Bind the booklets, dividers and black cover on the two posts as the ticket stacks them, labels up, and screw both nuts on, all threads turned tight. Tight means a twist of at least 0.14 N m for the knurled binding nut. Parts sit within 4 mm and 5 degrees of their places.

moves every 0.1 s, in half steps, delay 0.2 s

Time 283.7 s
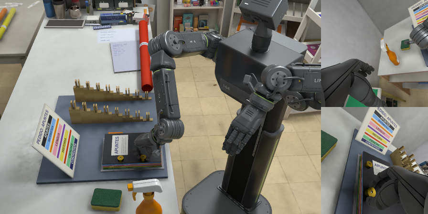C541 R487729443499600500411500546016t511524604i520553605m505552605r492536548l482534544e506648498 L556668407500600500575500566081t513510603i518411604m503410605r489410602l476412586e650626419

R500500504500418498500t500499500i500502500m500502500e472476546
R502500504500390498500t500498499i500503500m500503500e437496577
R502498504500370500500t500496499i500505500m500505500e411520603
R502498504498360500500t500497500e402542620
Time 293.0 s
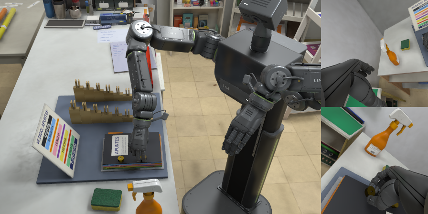C541 R486729443500600500478500403011t510528603i521553605m505550604r492534553l483533548e482657535 L556668407500600500575500566081t513510603i518411604m503410605r489410602l476412586e650626419

R500500504500544500500t507520492i497485494m500490496r500500498l500500498
R498500504500542500500t508523491i497484494m500489495r500500498
R498500504500532500500t510525489i496482493m499488494r500500498l500500498
Rr500501498
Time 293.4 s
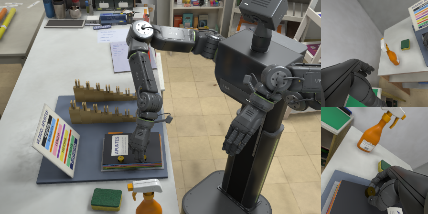C541 R486729443500600500457500410011t508527603i521553606m505550605r492534550l482534545e482657533 L556668407500600500575500566081t513510603i518411604m503410605r489410602l476412586e650626419

R504498502t510526488i497481492m499491496l500501499
Rt510525489i498479492m500500502l500501499
Ri497478491m501503503r500501499
Rt510522490i494479492m500497499l500501499
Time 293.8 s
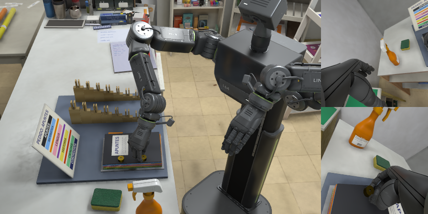C541 R486729444500600500447500415003t509531603i521553606m504540600r492535548l482534543e482657533 L556668408500600500575500566081t513510603i518411604m503410605r489410602l476412586e650626419

Rt508516493i493484493m500496497e502494494
R508498499500492500500t503506498i500494498m500498499
R508498499500482500500t501499500i504500500m500502501r500499501l500499501
R508498499500462500500t502499500i504501500m500503501
